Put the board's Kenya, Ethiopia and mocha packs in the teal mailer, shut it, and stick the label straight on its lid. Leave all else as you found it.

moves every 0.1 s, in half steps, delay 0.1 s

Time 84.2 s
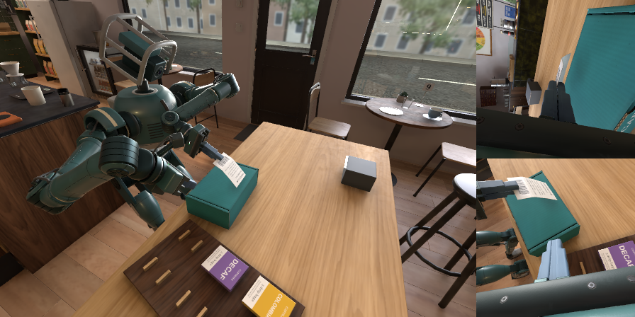C535 R474598360546574549573500431000e389598352 L489606402582543461461590518000e492566480

R500500500
hold
R502502501 L501502498
R510506511499500502500 L500512500
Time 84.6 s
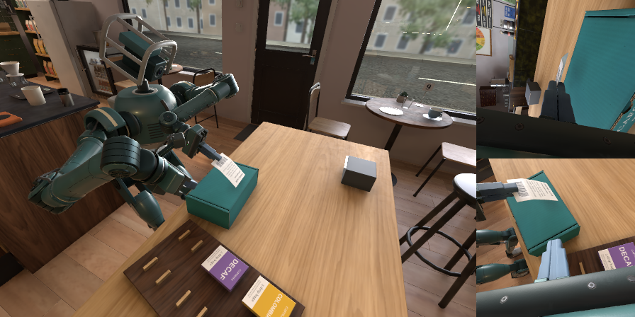C535 R474598360546574549573500432000e389598352 L489606402582543461461590518000e491566479

R523512523498502503500 L501524503502502501500
R541524544495504504500 L498536503
R556534562494504506500 L495540504500502500500
R565538574493504508500 L490540505
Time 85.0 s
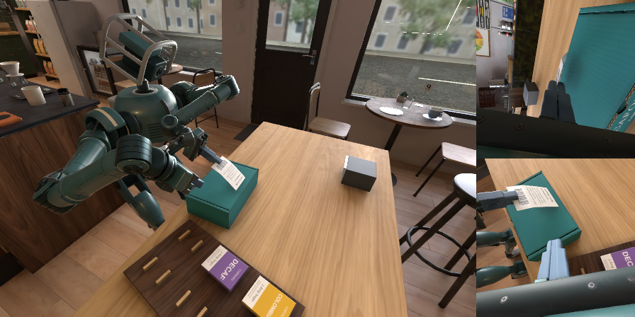C535 R479601366545576547572500431000e392599353 L489610402581544461461590519000e492568479

R568540576493504508500 L489536507
R562542572492504505500 L487534506
R552544564495504504500 L488534504
R540546557 L492530502
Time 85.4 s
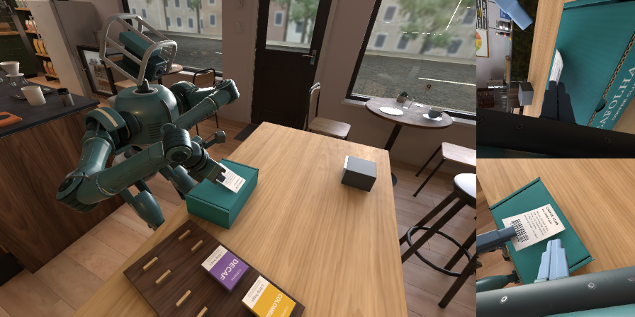C535 R493609381542581541570500429000e404601355 L486619403581543460461590519000e492572476

R530548551499502502500 L496522502
R520546540 L499512502
R514542532
R508534519
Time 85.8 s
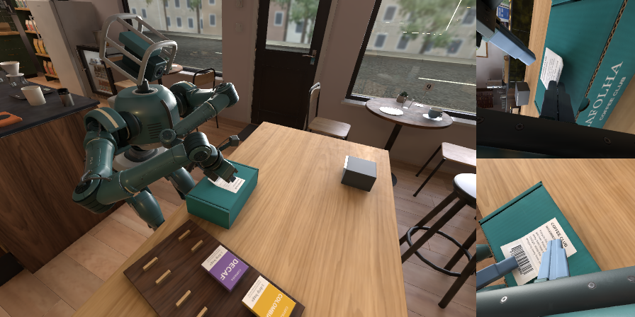C535 R500620392541582540569500428000e410604358 L485623404581543460461590519000e491574475

R501524505
R498516499
R500510500
hold
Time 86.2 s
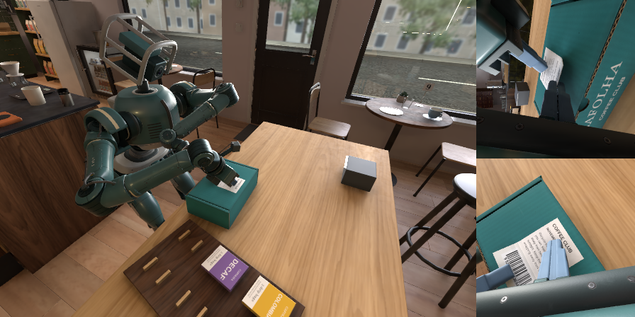C535 R501625395541582540569500428000e410607358 L485624404581543460461590519000e491574475

hold
hold
hold
L500502500500500500512
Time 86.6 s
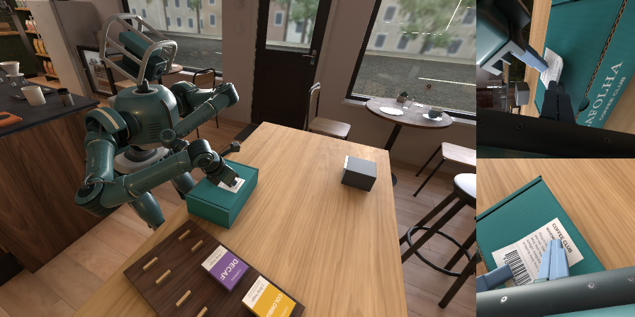C535 R501625395542582540569500428000e410607358 L485623404581543460461590519000e491574475

hold
hold
hold
L497500501
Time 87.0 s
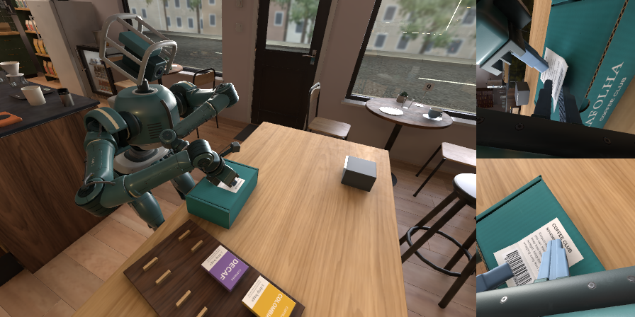C535 R501626395541582540569500428000e410607358 L485624404581543460461590519012e491574475

R500506500 L493498503
L490494505
R500508500 L483488509
L476484513499500502500e487472502
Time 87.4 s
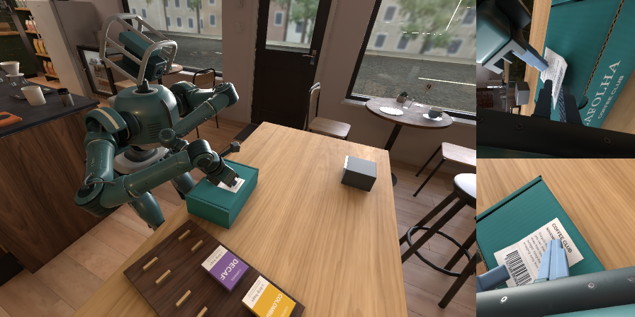C535 R501626395542582540569500428000e410607358 L484623404581543460461590519012e491574475

L479482523498500508500e493460515
R500506500 L493482531497500517500e514470532
R499496502 L508482537495498527500
R493486503 L518484544494498534500
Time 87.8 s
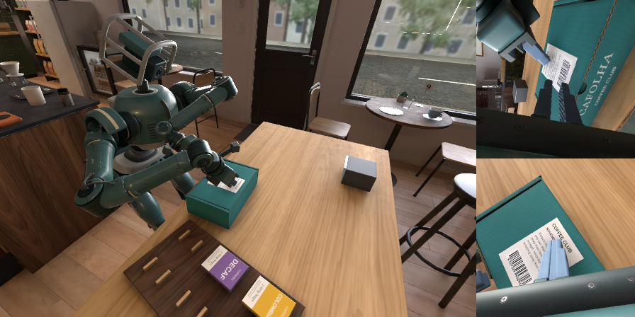C535 R501626395542582540569500428000e409608358 L480619409578548459456588518012e491568478

R479482511 L520484547494498534500
R466486517 L519482549494498534504
R465500516 L523482551494498534500
R471512513 L530482558492494533512
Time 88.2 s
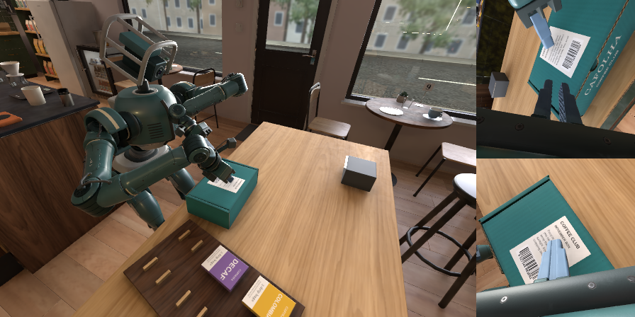C535 R497623397541582540569500428000e407607357 L484615419564564458435575513013e503569493

R483520509 L540482566491490530500
R492520505 L545482572489488526510
R497512501 L551482578488486523500
R497504501 L555482580489484522512
